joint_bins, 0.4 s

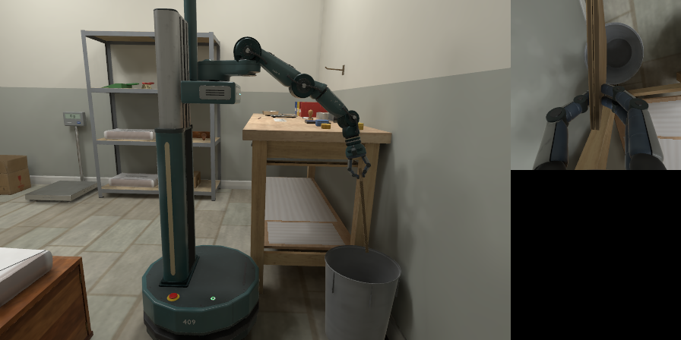R joints 18 -22 110 20 -20 36 -145, 657 -52 729, 26 -18 -95, -92 25 -30, 6, tips 0 -8 121, 10 12 122, -10 12 122. Torso joints 763. Camera 256 -1209 1012, -2 97 -23, 100 2 2

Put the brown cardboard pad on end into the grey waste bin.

138 115 128 125 129 132 130 0 128 128 128 128 128 128 128 128 128 106
